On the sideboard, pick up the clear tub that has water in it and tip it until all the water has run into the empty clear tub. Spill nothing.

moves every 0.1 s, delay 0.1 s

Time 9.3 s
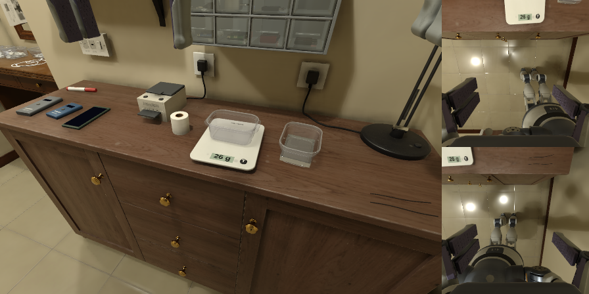C537 R553505284500600500593500464120e589477234 L480511318500600500593500465120e426484292

hold
L502501501
L506503504501500500500
L513506507502500499500
L519509510503500499500
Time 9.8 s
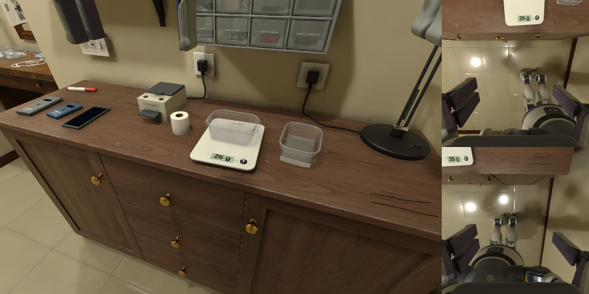C537 R553505284500600500593500464120e589477234 L483512319501600501593500464120e428484293

L526513514504501498500
L534516519505501497500
L539519522506501497500
L542521523507500497500e527504512
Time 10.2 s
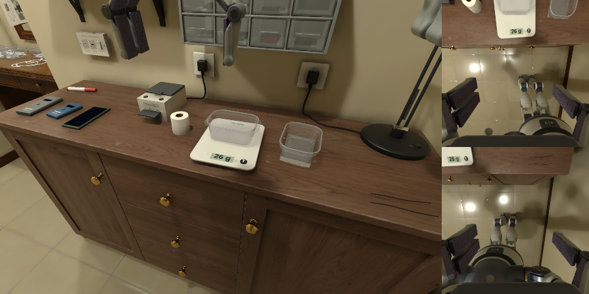C537 R553505284500600500593500464120e589477234 L495518325503600506593500463120e434483295

L542522523508500497500e528506512
L542522524508501496500e528507511
L542523524508501496500e527508509
L542523524509501496500e527509508
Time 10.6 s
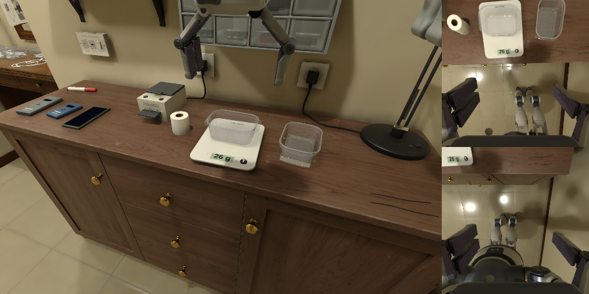C537 R553505284500600500593500464120e589477234 L516528336507598517593500463120e451487301

L541524524510501495500
L541525524510501495500
L540525524510501495500
L539526524511501495500
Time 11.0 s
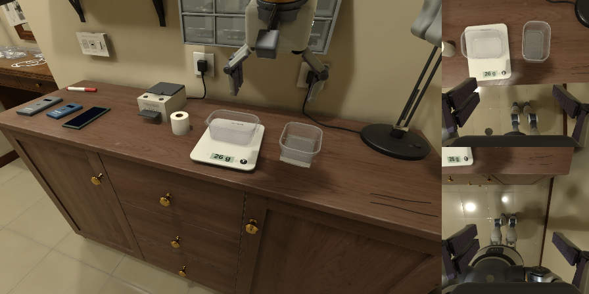C537 R554505284500600500593500464120e589477234 L531538345512595528592500461120e461490303

L538528524512501494500
L537530525513502494500e522519506
L534531524514502494500e519519505
L530532523515502493500e516518505
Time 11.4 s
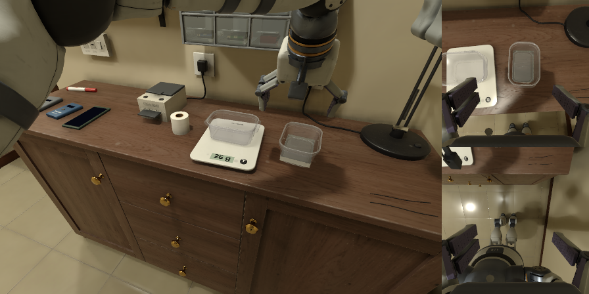C537 R554505284500600500593500464120e589477234 L549552356520587545591500459120e475500305

L523529518514502493500
L516524514513501494500
L509517509510501496500
L504511504506501497500
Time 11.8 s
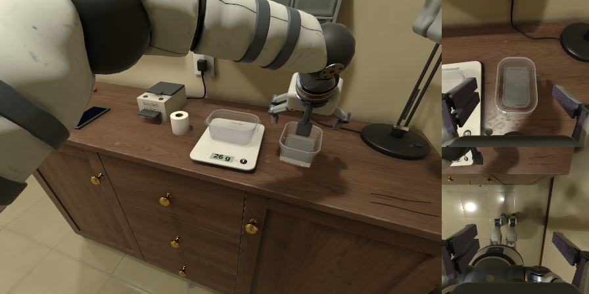C537 R553505284500600500593500464120e588477234 L556562362526577558591500458120e479504306

L502506502503501498500
hold
hold
hold
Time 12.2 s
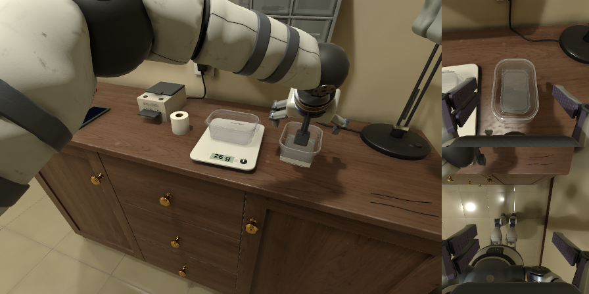C537 R553505284500600500593500464120e588477234 L557564363529575560590500457120e479504306

L500503502
L501507504
L502515506
L503520508
L504522508
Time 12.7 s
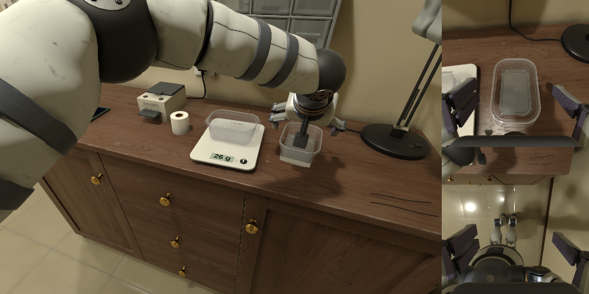C537 R553505284500600500593500464120e589477234 L558568365529575560590500457120e480507307

L504520507
L503517506
L501513505501500500463
L501509503
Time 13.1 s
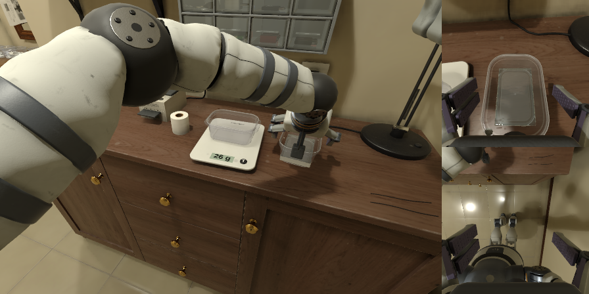C537 R553505284500600500593500464120e588477234 L559577368529575560590500457120e484514308

L501505502
L501502501
hold
hold
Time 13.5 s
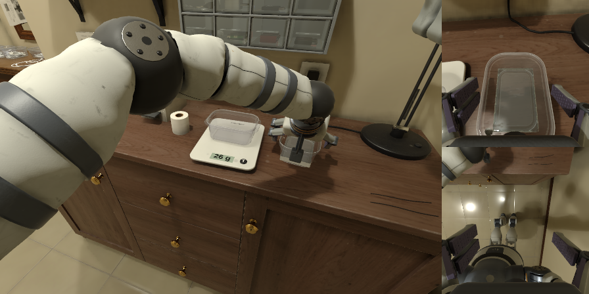C537 R553505284500600500593500464120e589477234 L560579369529574561590500457111e485515308

hold
hold
hold
L500498500
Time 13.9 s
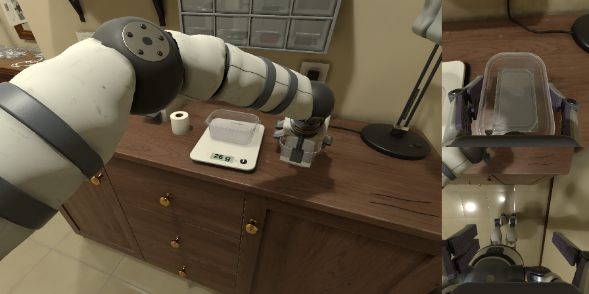C537 R553505284500600500593500464120e589477234 L560579369529574561590500457096e485515308

L500494500
L500486500e494497501
L499480500e493493500
L498474500
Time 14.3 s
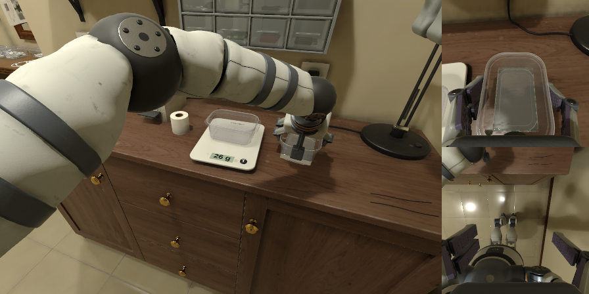C537 R553505284500600500593500464120e589477234 L560575369529574561590500457096e483513308

L495469499499499499500
L486464496498495498500
L477464494497491497500
L468473492496487497500
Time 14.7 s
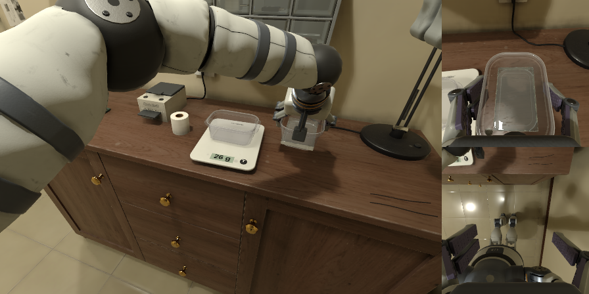C537 R554506284500600500593500464120e589477234 L557564368528574561591498460096e480507307

L462485491495486497500e473479498
L463493491496487497500e474484499
L468496492496488498500e478489499
L474498494497490498500
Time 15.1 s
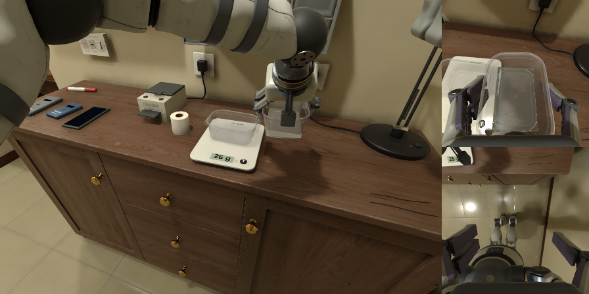C537 R554505284500600500593500464120e589477234 L542555365521576561597492477096e468497306

L480499495497492498500
L486500497498494499500
L492500498
L496500499499499500500
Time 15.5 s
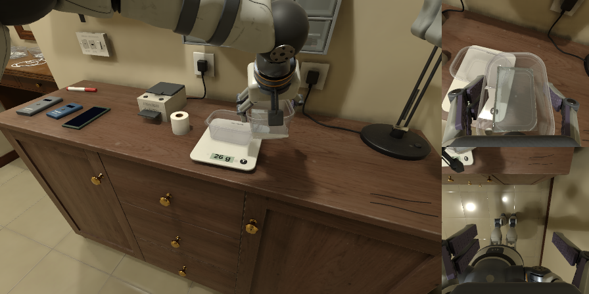C537 R554505284500600500593500464120e589477234 L533555363516578560599488490096e462494305

hold
hold
hold
L499499501500500499500
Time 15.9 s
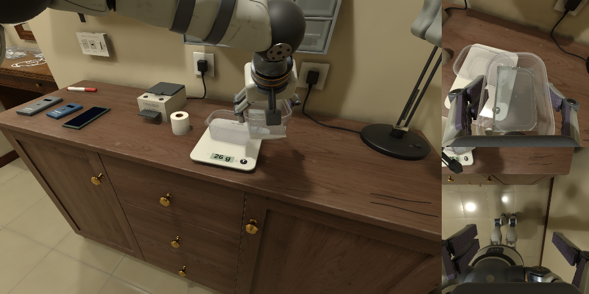C537 R554505284500600500593500464120e589477234 L532555362515579560599488491096e462493305

L498498502499500498500
L495497504496500495500
L493496505494500493500
L492494505493500491500
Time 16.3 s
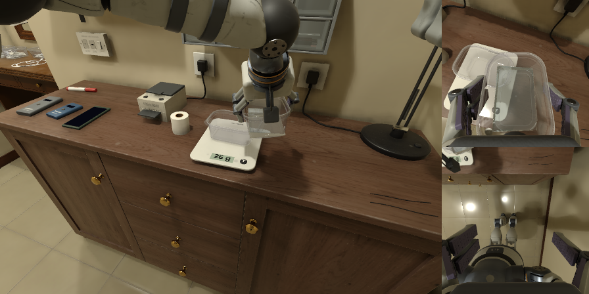C537 R554505284500600500593500464120e589477234 L531554363518580558598484491096e459494306

L493493505492500488500
L494494504490500487500
L496495503490500487500
L498495502491500489500
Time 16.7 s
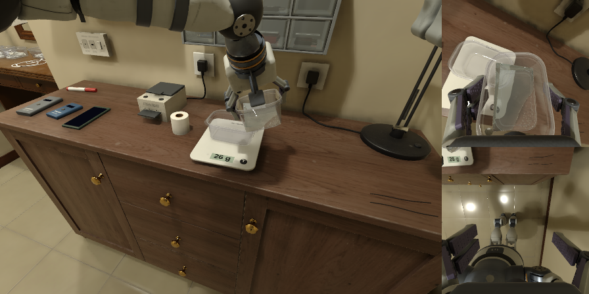C537 R554505284500600500593500464120e589477234 L528551366533583545594465495096e448498309

L499495501493500490500
L499497501494500491500
L498497501494500492500
L498498502494500492500
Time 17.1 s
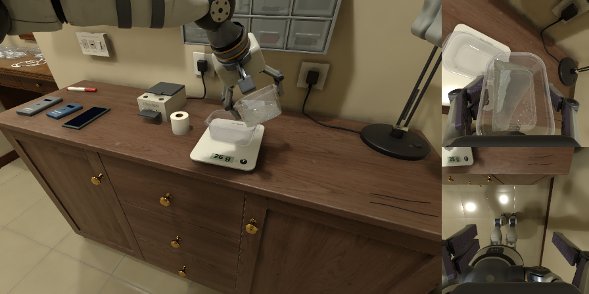C537 R554505284500600500593500464120e589477234 L527550366544582537588453499096e444501311

L498498502494500492500
L498498501494500492500e490512504
L498498501494500492500
L498498502494500492500
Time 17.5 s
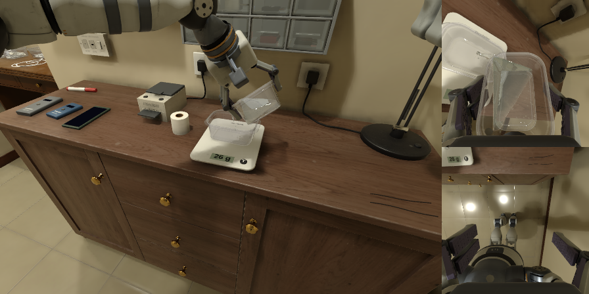C537 R554505284500600500593500464120e589477234 L526549367553579529582443504096e440505312

L498498502494500492500
L497499502494500492500
L497499502495500492500
L497500502494500492500
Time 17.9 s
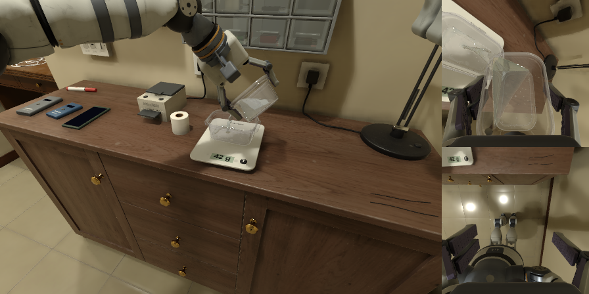C537 R553505284500600500593500464120e589477234 L525548368563575522575434510096e436510314

L497500502494500492500
L496500503494500492500
L496500503494500492500
L496500503494500492500
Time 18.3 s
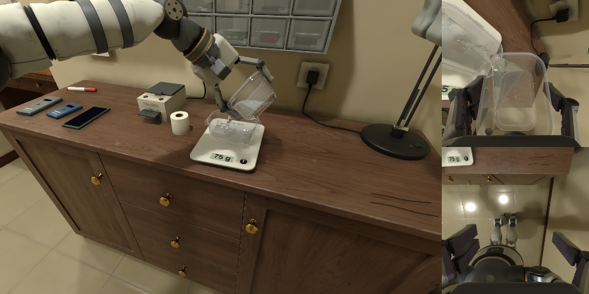C537 R553505284500600500593500464120e589477234 L524548369572568514565426518096e433516315

L496501503494500492500
L495501504493500491500
L494502505493500490500
L493503505492500489500
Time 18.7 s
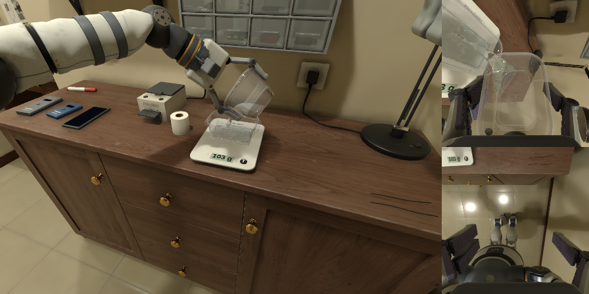C537 R553505284500600500593500464120e589477234 L522549370580559507556421526096e431522316

L493503505492499489500
L493502506491499488500
L493502506491500488500
L493502506491500488500
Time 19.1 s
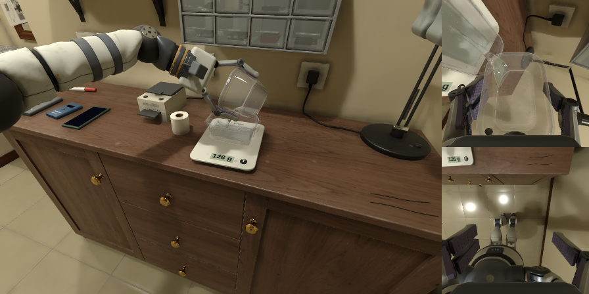C537 R553505284500600500593500464120e589477234 L519549372588547502543417535095e430527316

L493501505491500488500
L494499504493500490500
L495499504495500492500
L497500503496500495500
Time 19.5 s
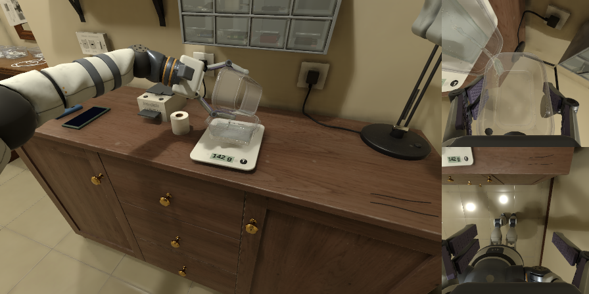C537 R553505284500600500593500464120e589477234 L516550375595531497529416546095e430534317

L499501501497500496500
L500500500
hold
hold
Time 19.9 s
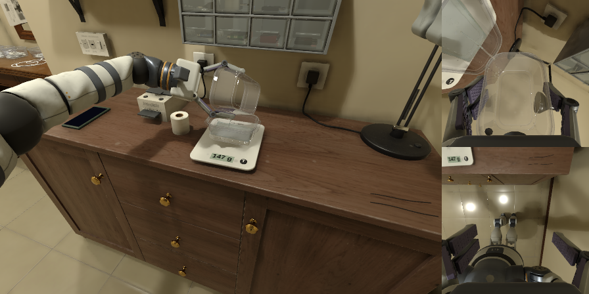C537 R553505284500600500593500464120e589477234 L515550376597525495524417550095e431536317

hold
hold
hold
hold
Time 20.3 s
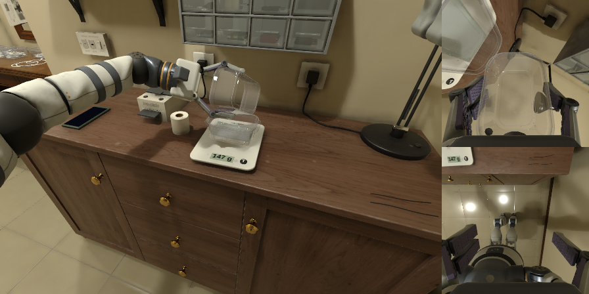C537 R553505284500600500593500464120e589477234 L515550376597525495524417550095e431536317

hold
hold
hold
hold
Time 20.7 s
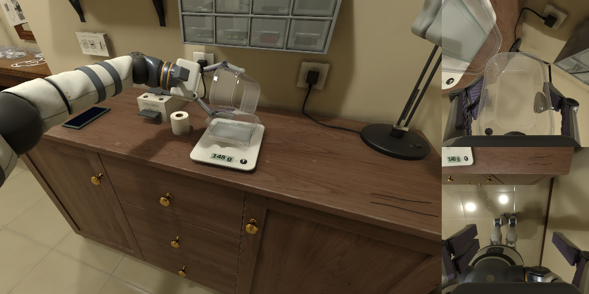C537 R553505284500600500593500464120e589477234 L515550376597525495524417550095e431536317

hold
hold
hold
L500500500501501501500
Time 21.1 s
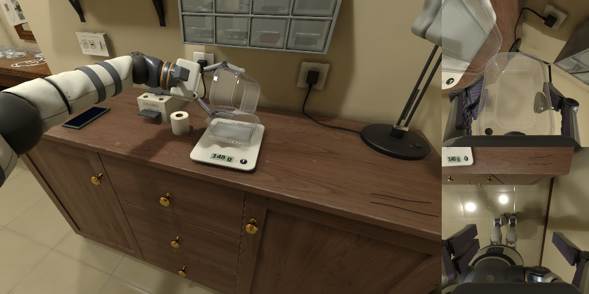C537 R553505284500600500593500464120e589477234 L515550376597525495524417550095e431536317

L501500500503501503500
L504501499506501506500e502497501
L506501499508502508500
L508500499511502510500
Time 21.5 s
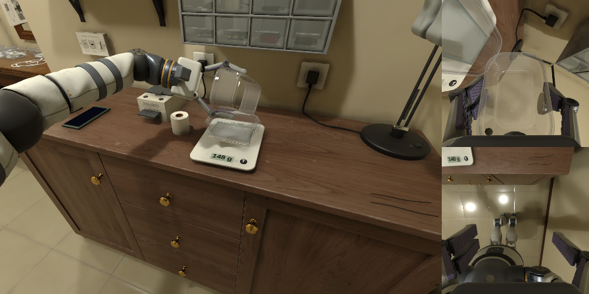C537 R553505284500600500593500464120e589477234 L516550375595532495530415544095e433534317

L510499498513502512500
L512498497514502513500
L514497498514503513500
L515497498514503513500
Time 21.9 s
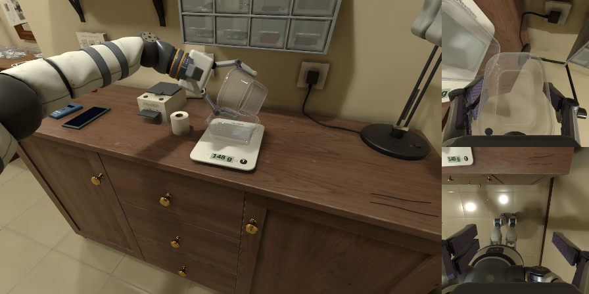C537 R553505284500600500593500464120e589477234 L520550375589546499544415528095e434529318

L516498497514503513500
L517498497514503513500
L519498497513502512500
L519499497514502512500
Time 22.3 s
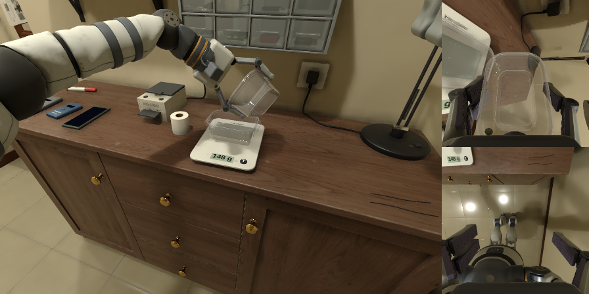C537 R553505284500600500593500464120e589477234 L527549373579561507561421507095e440521317

L519500497514503513500
L519501498514503513500e520485497
L520502498514502513500e521488497
L520504497514502512500e521488497
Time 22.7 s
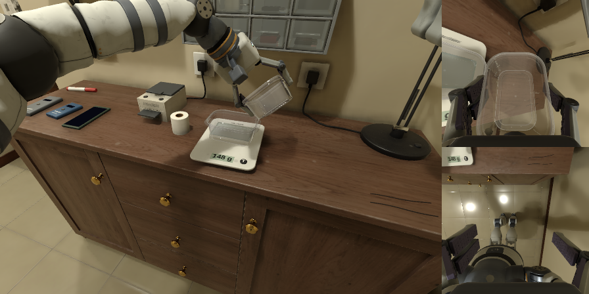C537 R553505284500600500593500464120e589477234 L536549372567573518575434489095e448514316

L520505497514503512500
L520508498514503513500
L520510498514502513500
L519513498514502512500
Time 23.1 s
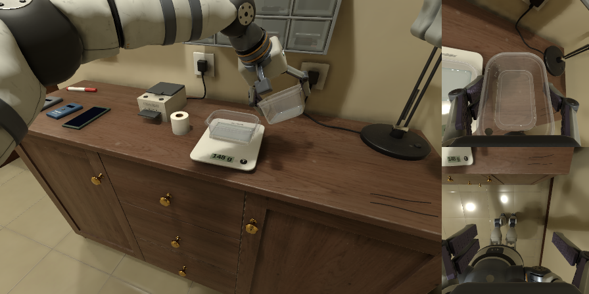C537 R554505284500600500593500464120e589477234 L546553371552579533585456472095e461508313

L518515497514503513500
L517517498514503513500
L516518498514502512500
L515522498513502512500
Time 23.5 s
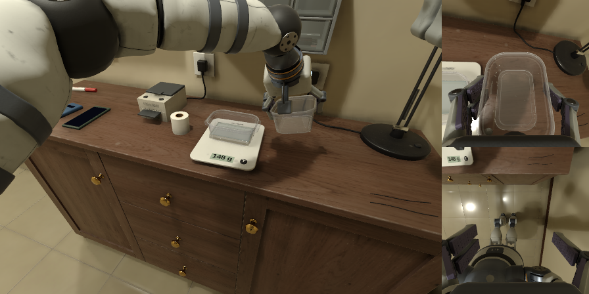C537 R554505284500600500593500464120e589477234 L553559370538578549590480461095e474506309

L514525498512502511500
L512530498509502508500e522513497
L509532499505501504500
L505528499
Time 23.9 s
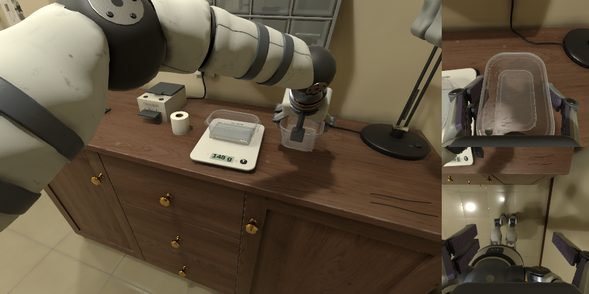C537 R554505284500600500593500464120e588477234 L559571369530575560590499456095e484511307

L501521499500500500524
L499515499
L500509500
hold
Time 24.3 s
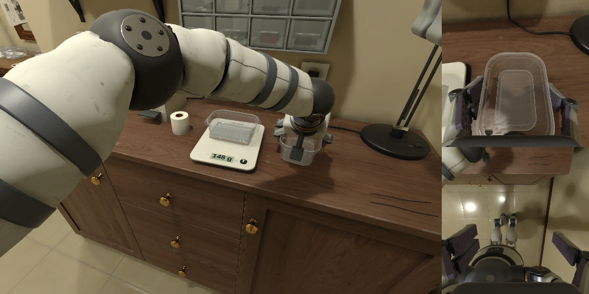C537 R553505284500600500593500464120e589477234 L560579369529574560590500456095e485514307

L500502500
hold
hold
hold
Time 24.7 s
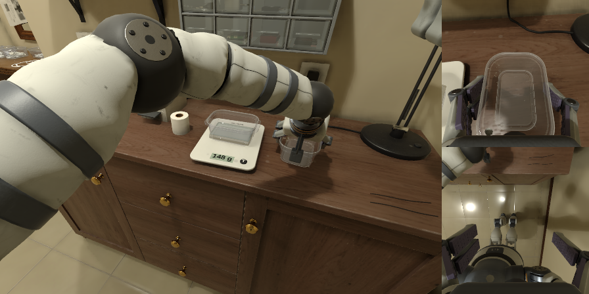C537 R553505284500600500593500464120e589477234 L560580369529574560590500456100e485514307

hold
hold
L499495498
L498488496
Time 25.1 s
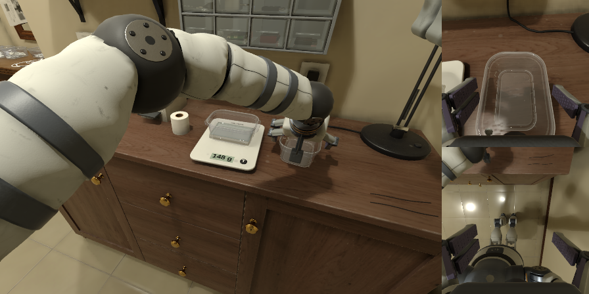C537 R554505284500600500593500464120e589477234 L560580369529574560590500456120e485514307

L496478493
L495469489
L494459486e485473494
L492454484e483472493
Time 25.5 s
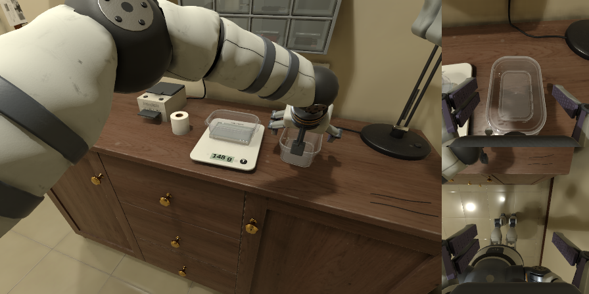C537 R554505284500600500593500464120e589477234 L558571366529574560590500456120e482507306

L493457485e486475492
L494463487e489480492
L496475491
L498486495
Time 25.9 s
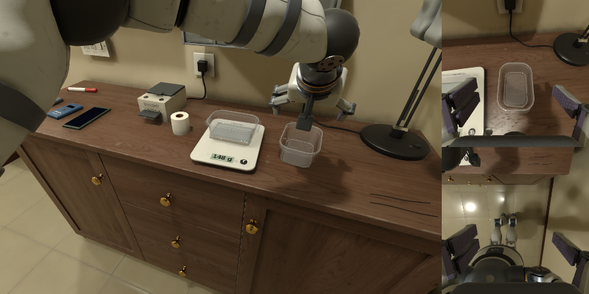C537 R554505284500600500593500464120e589477234 L555553360529574561590500456120e476496303

L500492498
L500498499
hold
hold
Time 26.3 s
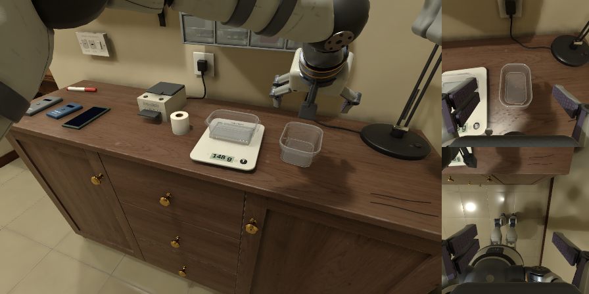C537 R553505284500600500593500464120e589477234 L554548358529574560590500456120e475494302

hold
hold
hold
hold
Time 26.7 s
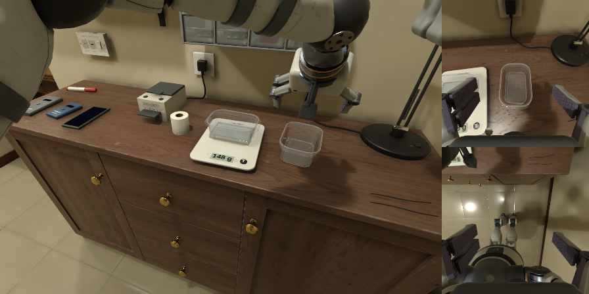C537 R553505284500600500593500464120e589477234 L554548358529574560590500456120e475494302

hold
hold
hold
hold
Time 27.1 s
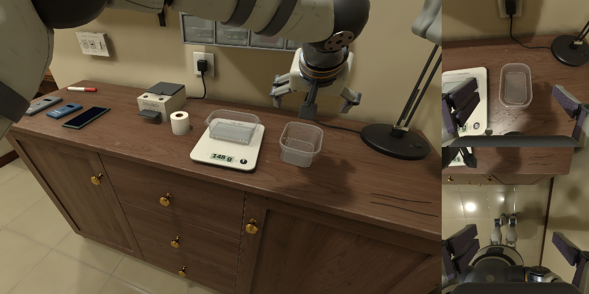C537 R553505284500600500593500464120e589477234 L554548358529574560590500456120e475494302

hold
hold
hold
hold
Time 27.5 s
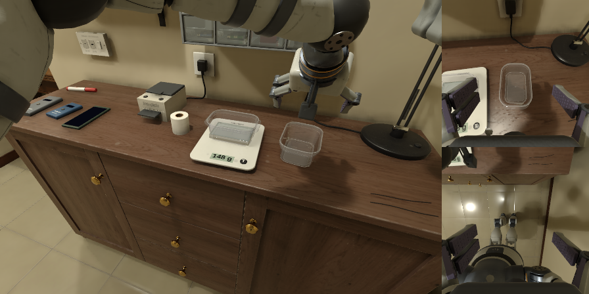C537 R553505284500600500593500464120e589477234 L554548358529574560590500456120e475494302

hold
hold
hold
hold
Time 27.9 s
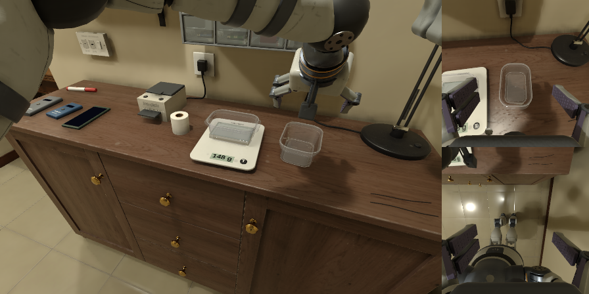C537 R553505284500600500593500464120e589477234 L554548358529574560590500456120e475494302

done
